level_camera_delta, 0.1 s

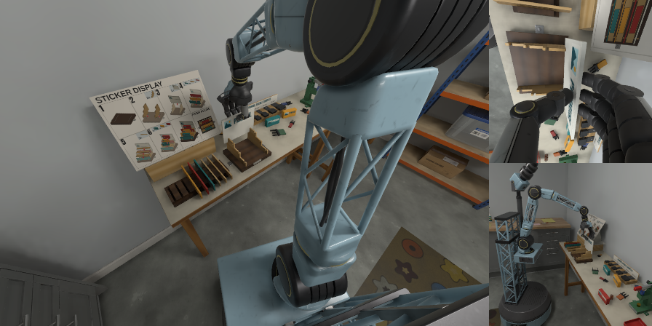R -31 436 687, -7 98 21, -61 -20 77, 7, tips 0 -7 172, 30 22 178, 0 23 178, -30 22 177. Base. Camera 1508, 0 74 67, 100 0 0

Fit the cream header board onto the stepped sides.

R500500500500500500504t500501500i500503500m500504500r500505500 B500500500
